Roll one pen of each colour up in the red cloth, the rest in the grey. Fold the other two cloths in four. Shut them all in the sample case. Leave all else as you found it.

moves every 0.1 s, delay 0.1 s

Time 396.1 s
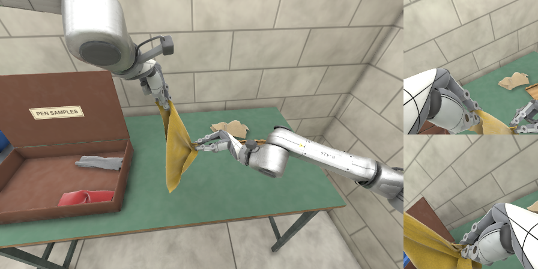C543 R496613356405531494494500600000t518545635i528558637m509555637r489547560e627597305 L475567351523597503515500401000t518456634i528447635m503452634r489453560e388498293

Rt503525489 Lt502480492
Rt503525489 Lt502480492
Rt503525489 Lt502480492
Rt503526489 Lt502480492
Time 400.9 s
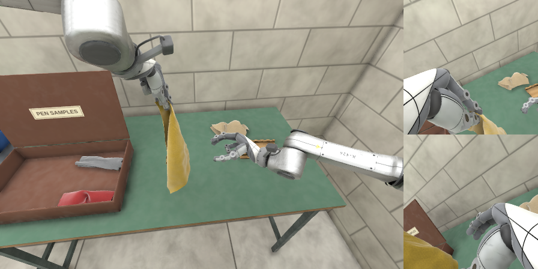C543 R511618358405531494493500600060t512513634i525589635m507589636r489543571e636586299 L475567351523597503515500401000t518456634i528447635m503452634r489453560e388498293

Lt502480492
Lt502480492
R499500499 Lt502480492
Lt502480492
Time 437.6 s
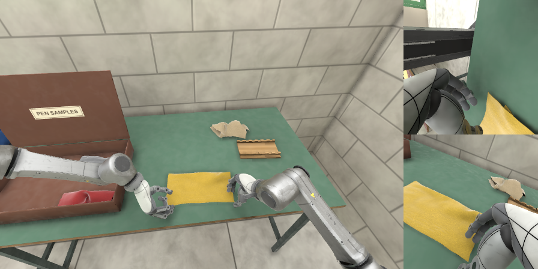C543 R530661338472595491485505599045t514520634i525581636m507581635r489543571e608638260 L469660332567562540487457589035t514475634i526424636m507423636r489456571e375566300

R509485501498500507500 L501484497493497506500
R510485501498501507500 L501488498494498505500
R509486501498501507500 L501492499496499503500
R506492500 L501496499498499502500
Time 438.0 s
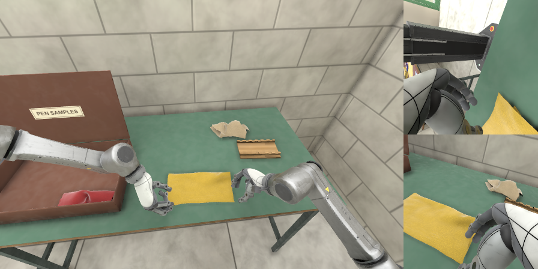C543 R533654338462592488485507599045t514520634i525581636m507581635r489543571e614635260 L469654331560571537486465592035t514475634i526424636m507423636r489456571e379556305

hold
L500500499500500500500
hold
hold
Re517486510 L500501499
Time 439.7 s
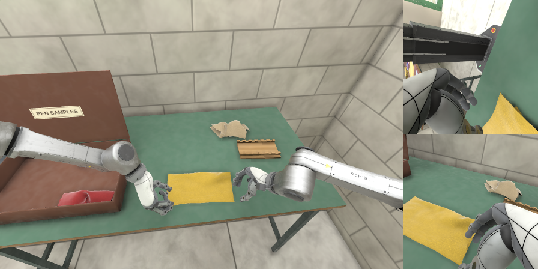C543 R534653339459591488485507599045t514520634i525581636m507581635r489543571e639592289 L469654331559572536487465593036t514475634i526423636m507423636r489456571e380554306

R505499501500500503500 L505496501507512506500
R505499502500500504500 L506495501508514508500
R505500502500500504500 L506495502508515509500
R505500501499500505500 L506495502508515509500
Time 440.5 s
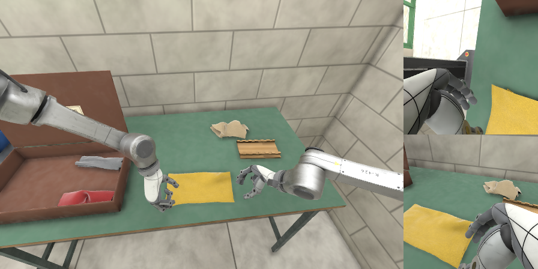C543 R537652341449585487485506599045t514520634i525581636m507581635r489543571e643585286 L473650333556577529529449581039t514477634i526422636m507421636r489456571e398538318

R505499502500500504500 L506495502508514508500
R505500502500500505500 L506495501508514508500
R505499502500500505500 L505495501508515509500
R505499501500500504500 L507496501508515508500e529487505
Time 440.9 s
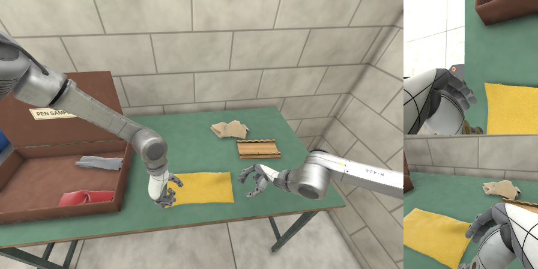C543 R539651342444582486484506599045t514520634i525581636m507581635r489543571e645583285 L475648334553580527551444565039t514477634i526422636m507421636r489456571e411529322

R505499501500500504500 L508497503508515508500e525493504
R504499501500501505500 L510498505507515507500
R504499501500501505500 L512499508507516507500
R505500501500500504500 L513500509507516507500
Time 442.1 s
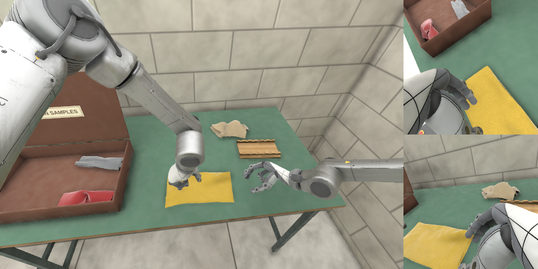C543 R545649345429569486484503599045t514520634i525581636m507581635r489543571e642560298 L490646344543589516590457496039t514477634i526422636m507421636r489456571e447520325

R504500499499500504500 L513500508507517506500e518503499
R504500500500500504500 L513500509507516506500e511508502
R503500501500500504500 L514502509506516506500e507511503
R503500502500500504500 L514504508505517505500e504513503
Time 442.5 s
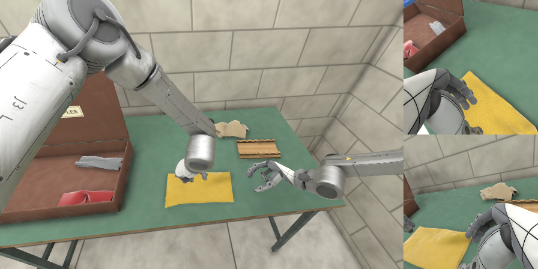C543 R547648346425565486484503599045t514520634i525581636m507581635r489543571e640555302 L495646349538591514590467470039t514477634i526422636m507421636r489456571e454522325

R504499502500500504500 L514505507505518504500e502514503
R504500501499500504500 L514507507505518504500e500516504
R504499501499500504500 L515507507504518503500e499517504
R504499501500500504500 L515508506504517503500e499518504
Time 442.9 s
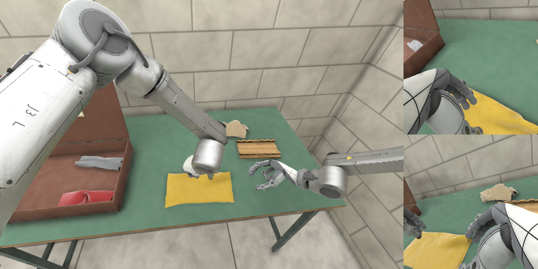C543 R549648347421559486484503599045t514520634i525581636m507581635r489543571e639553303 L501648352534593510580477445039t514477634i526422636m507421636r489456571e456527326

R504499501500500504500 L514508506504517503500e497518504
R504499501500500504500 L515508507504518503500e496518504
R504500501500500504500 L515508507504518503500e497517503
R504500502500500504500 L515508506504518503500e499515502
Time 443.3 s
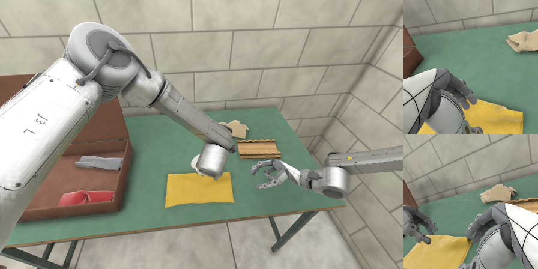C543 R551647348417554485484502599045t514520634i525581636m507581635r489543571e639553304 L508651356531595506564483425039t514477634i526422636m507421636r489456571e454535328

R504499502500500504500 L515508506504518503500e503512501
R504499501500500504500 L515508506504518503500e506508500
R505500501500500504500 L514508506504518503500e502512501
R504500501500500504500 L514508506504518503500e497516502
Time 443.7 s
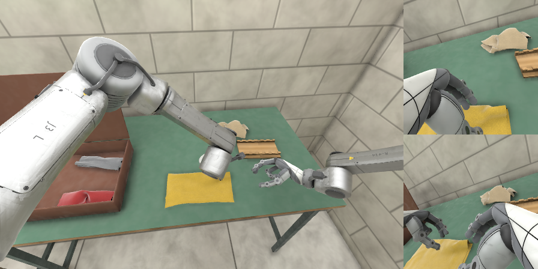C543 R553646349414549485484502599045t514520634i525581636m507581635r489543571e638553304 L515655359528596503543490410039t514477634i526422636m507421636r489456571e456540328

R503499502500501504500 L514508507504518503500e502513501
R503499502500501504500 L513511507504516502500e510509499
R504499501500500505500 L512518505503513502500e511512498
R504499501500500505500 L508522504502510502500e506521500
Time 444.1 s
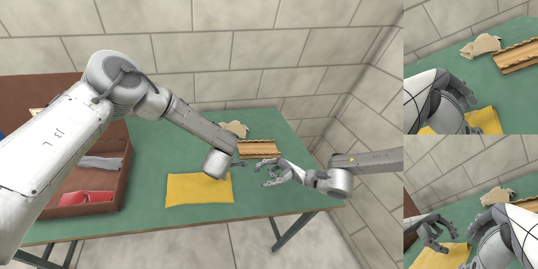C543 R555646351411544486485501599045t514520634i525581636m507581635r489543571e638555305 L521659362523597501518497402039t514477634i526422636m507421636r489456571e457545329

R503499502500500504500 L505522503502506501500e497526501
R502500501 L501519503502503500500e493526501
R502500500500500502500 L500515501501502500500
L500509500
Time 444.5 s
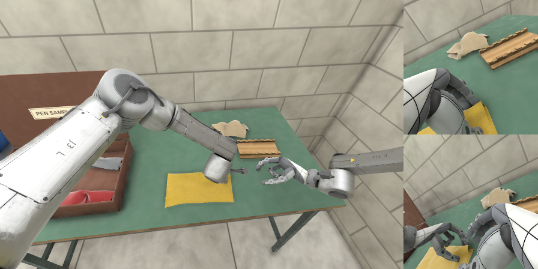C543 R556645351409539485484501599045t514520634i525581636m507581635r489543571e638556305 L523667364521598501508499400039t514477634i526422636m507421636r489456571e458554329

L500505499
L500502499
hold
L499501498500501500500
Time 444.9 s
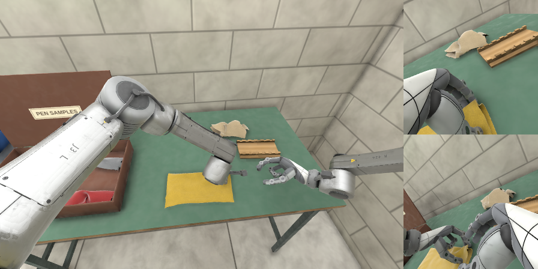C543 R557645352408538485484500599045t514520634i525581636m507581635r489543571e638556305 L523670365521598501507500400039t514477634i526422636m507422635r489456571e458556329

hold
hold
Lt500497500i500504500m500503500
Lt501495500i500506500m500505500
Li500506500
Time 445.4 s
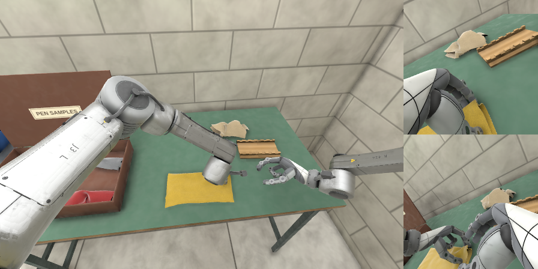C543 R557645352408538485484500599045t514520634i525581636m507581635r489543571e638556305 L523669365520598501506500400038t514476634i526423636m507421635r489456571e458556329

Lt501496500i500506500m500505500
Lt501496500i500506500m500505500
Li500506500m500505500
Lt501496500i500506500m500505500
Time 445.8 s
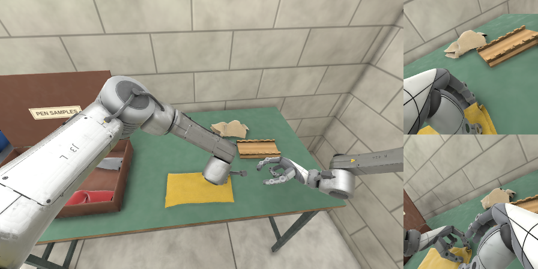C543 R557645352408538485484500599045t514520634i525581636m507581635r489543571e638556305 L523670365521598501506500400025t515471634i526431636m507428635r489456571e458556329

Li500506500m500505500
Lt501496500i499506499m500505500
Lt501496500i499507499m500505500
Lt501496500i500506500m500505500
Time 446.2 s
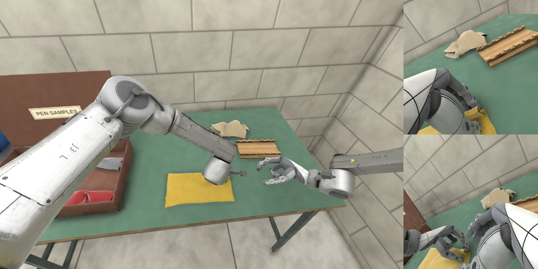C543 R557645352408538485484500599045t514520634i525581636m507581635r489543571e638556305 L523670365521598501506500400016t516468634i526438636m507433635r489456571e458556329

Lt501495500m500505500
Lt501495500i500505500m500505500
Lt501495500i500506499m500505500
Lt501495500m500505500
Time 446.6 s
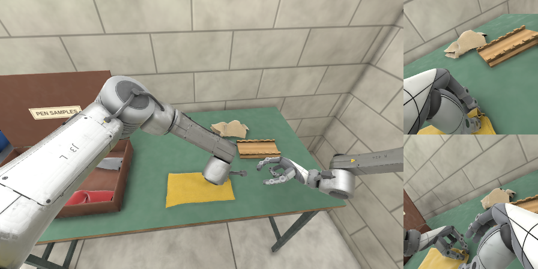C543 R557645352408538485484500599045t514520634i525581636m507581635r489543571e638556305 L523670365521598501506500400005t516463634i526444636m507439635r489456571e458556329

Lt501494500m500505500
Lt501497500m500505500
Lm500506500
Lt501493498i498504498m500502499
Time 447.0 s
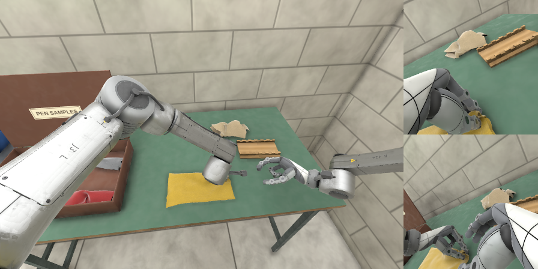C543 R557645352408538485484500599045t514520634i525581636m507581635r489543571e638556305 L523669365521598501506500400001t516462636i527446636m507444636r489456571e458556329

Lt502487497i497506498m499503498r500500499
L500502498t502482495i497508497m499504497r500500497
Lt502481494i497510496m499506497
Lt502482494r500500497
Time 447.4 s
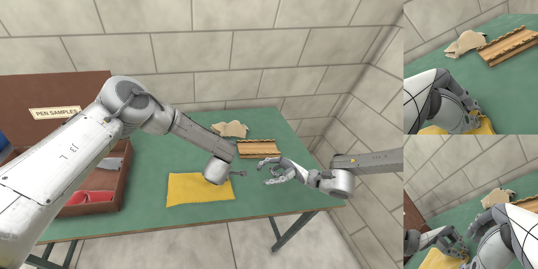C543 R557645352408538485484500599045t514520634i525581636m507581635r489543571e638556305 L523669365521598501506500400000t517461636i527445636m507446635r489456570e458556329

Lt502483494r500500497
Lt502483494r500500497
L499501498t502483494r500500497
Lt502483494r500499497
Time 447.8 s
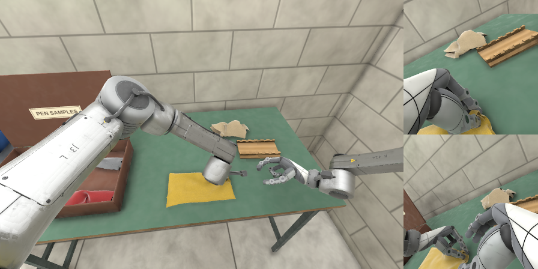C543 R557645352408538485484500599045t514520634i525581636m507581635r489543571e638556305 L523670364521598501506500400000t517460635i528446636m506446635r489456566e458556329

L500501498t502483494r500499497
L500501498t502483494r500499497
Lt502483494
L499501498t502483494r500499498
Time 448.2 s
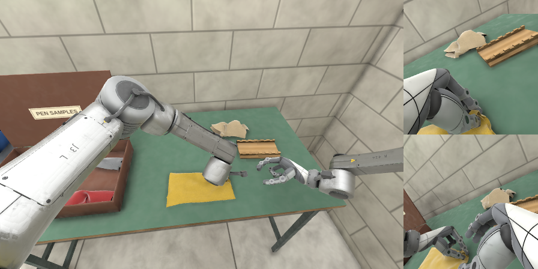C543 R557645352408538485484500599045t514520634i525581636m507581635r489543571e638556305 L524670364521598501506500400000t517460635i528446636m506446635r489455562e458556329

Lt502483494
L499501498t502483494r500499499
L499501497t502483494
Lt502483494
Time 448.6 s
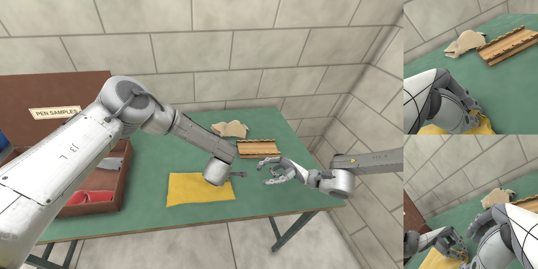C543 R557645352408538485484500599045t514520634i525581636m507581635r489543571e638556305 L523670364521598501506500400000t517460635i528446636m506446635r489454560e458556329

Lt502483494
Lt502483494
Lt502483494
Lt502483494
Lt502483494
Lt502483494
Lt502483494
Lt502483494
L499499499t502483494
L499495498500500499500t502483494
L499490496t502485496i496508497m500504498
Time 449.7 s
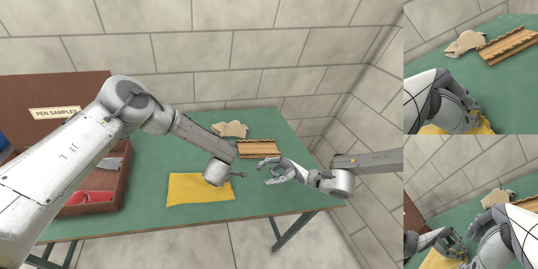C543 R557645352408538485484500599045t514520634i525581636m507581635r489543571e638556305 L523669363521598501506500400000t517459635i528446636m506446635r489454560e458556329

L498484495500500498500t501489497i497506498m500502499
L497481495t501491498r500500501
L497481494500500498500r500500502
L498482493t501491497r500501502
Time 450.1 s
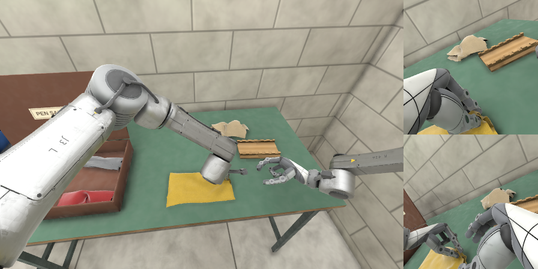C543 R557645352408537485484500599045t514520634i525581636m507581635r489543571e638556305 L523662361523597501506500400000t517460635i527446636m507446635r489454561e455551329

L497482492500500498500t501490497
L497482491t501490497
L496483490500500498500t501490497r500500501
L497484489t501490497
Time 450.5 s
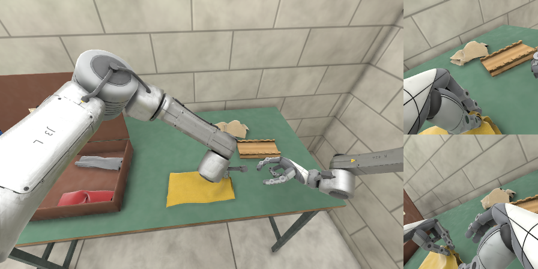C543 R557645352408537485484500599045t514520634i525581636m507581635r489543571e638556305 L522654358525597502506500400000t517460635i527446636m507446635r489455562e452545329

L496484489500500498500t501490497
L496483489t501490497
L496484489500500498500t501490497
L496484489t501490497
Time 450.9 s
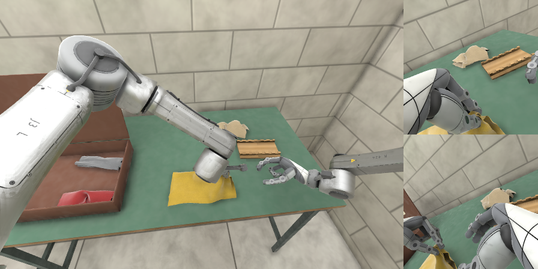C543 R557645352408537485484500599045t514520634i525581636m507581635r489543571e638556305 L521647354528596502506500400000t517460635i527446636m507446635r489455563e448539329

L496484488500500499500t501490497
L497484489500500499500t501490497
L497487490500500498500t501490497
L497489492t501490497
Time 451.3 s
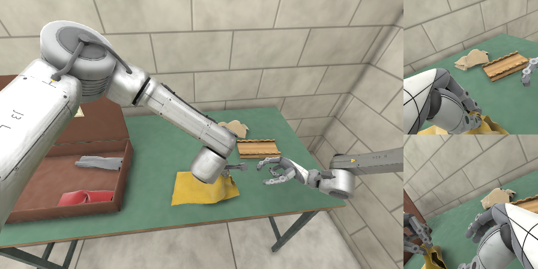C543 R557645352408537485484500599045t514520634i525581636m507581635r489543571e638556305 L520640350530595502506500400000t517460635i527446636m507446635r489455563e445534328

L497492494t501490497
L499495495t501490497
L499498497t501490497
Lt501490497e503496499
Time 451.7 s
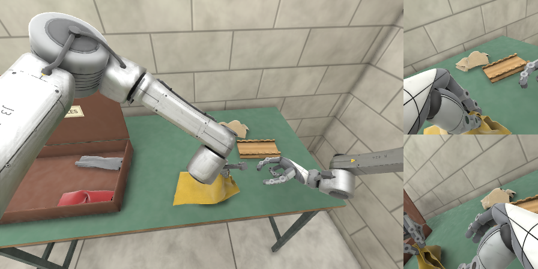C543 R557645352408537485484500599045t514520634i525581636m507581635r489543571e638556305 L520637348531595502507500400000t517460635i527446636m507446635r489455563e444531328

L499500499t501490497
Lt501490497
R497500499 Lt501490497
R492500498 Lt501490497
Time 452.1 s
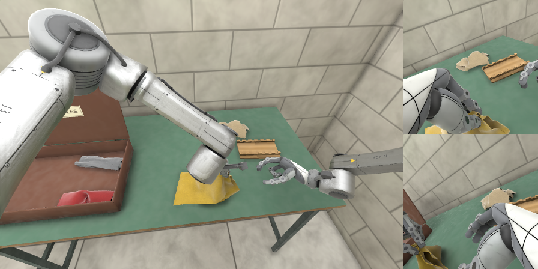C543 R557645352408538485484500599045t514520634i525581636m507581635r489543571e638556305 L520637348531595502507500400000t517460635i527446636m507446635r489455563e444529328

R485501496 Lt501490497
R480501495 Lt501490497
R477502495500500499500 Lt501490497
R475501495 Lt501490497
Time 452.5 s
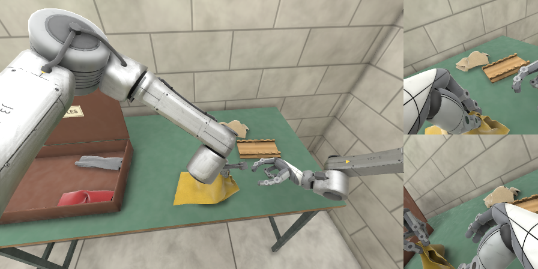C543 R550645350409538485484500599045t514520634i525581636m507581635r489543571e637558306 L520637348531595502507500400000t517461635i527446636m507446635r489455563e445529328

R476501495 Lt501490497
R476502494500500499500 Lt501490497
R476503495
R476505495
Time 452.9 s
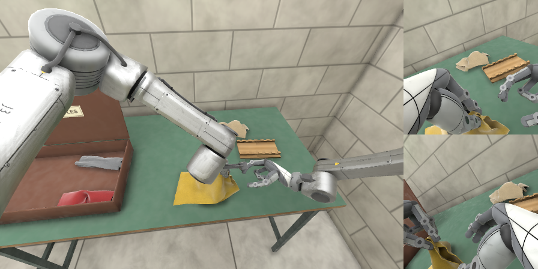C543 R540646348409539485484501599045t514520634i525581636m507581635r489543571e636561307 L520637348531595502507500400000t517461635i527446636m507446635r489455563e445529328

R477507496
R477508496
R478509496
R481508497e492515506
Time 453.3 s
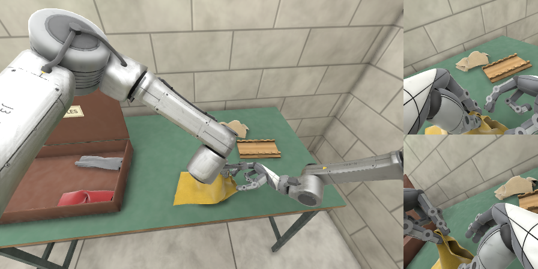C543 R531649347409539485484501599045t514520634i525581636m507581635r489543571e634568309 L520637348531595502507500400000t517461635i527446636m507446635r489455563e445529328

R485507497e493512505
R488505498e495510503
R492504498e497508501
R496502498e498504501
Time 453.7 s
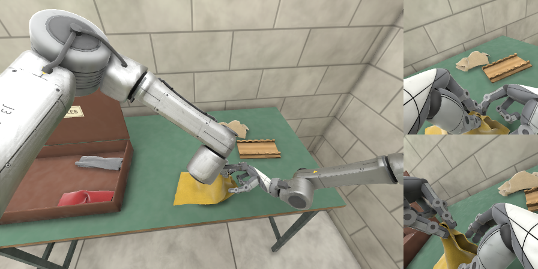C543 R525651346409539485484501599045t514520634i525581636m507581635r489543571e631574311 L520637347531595502507500400000t517461635i527446636m507446635r489455563e445530328

Re499501501
hold
hold
R499500499t500503500i500497500m500497500
R498501499t501505500i500494500m500495500
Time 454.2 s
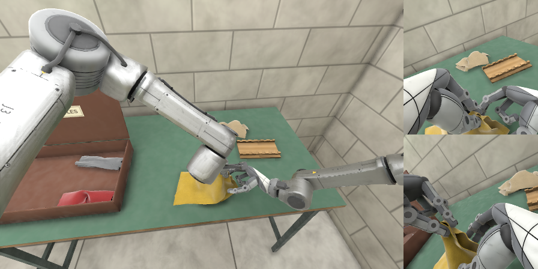C543 R524652346409539485484501599045t514520634i525581636m507581635r489543571e631574311 L520637348531595502507500400000t517461635i527446636m507446635r489455563e445530328

R497501499m500495500
Rt501504500i500494500m500495500
R497500499t501503500i500494500m500495500
Rt500503500i500494500m500495500
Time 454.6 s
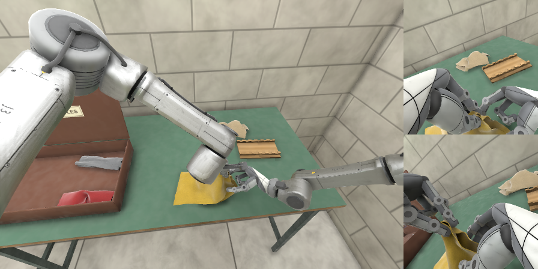C543 R524652346409539485484501599033t514525634i525574636m506575635r489543571e631575311 L520637348531595502507500400000t517461635i527446636m507446635r489455563e445530328

R498501498t500503500i500494500m500495500
Rt501503500i500494500m500495500
Rt501504500i500494500m500495500
Ri500494500m500495500
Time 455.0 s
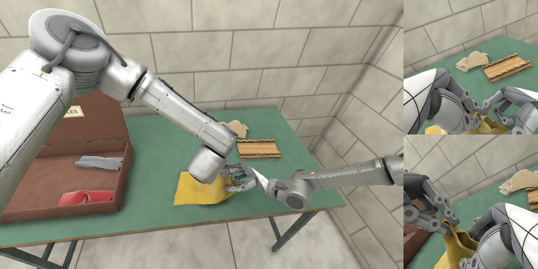C543 R523652345409539485484501599022t515529634i526566636m506568635r489543571e631575311 L520637348531595502507500400000t517461635i527446636m507446635r489455563e445530328

Rt501504501i500494500m500495500
Rt501504501i500494500m500495500
Rt501505500i500494500m500495500
Rt501506500i500493500m500495500
